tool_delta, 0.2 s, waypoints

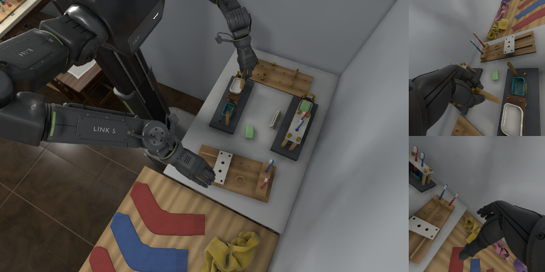R -70 642 176, 0 100 0, 89 0 -46, 81, tips 13 -10 103, 18 89 104, 3 90 105, -11 90 102, -24 88 86. L 99 750 590, 0 100 0, -40 0 92, 9, tips 12 -28 104, 20 -50 105, 5 -49 105, -8 -36 47, -18 -35 43. Base. Camera 978, -7 92 40, 100 8 0

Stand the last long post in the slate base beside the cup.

R500500500 L567476516499501522491t501489496i499505499m500506498r500501501l500500500 B500500500
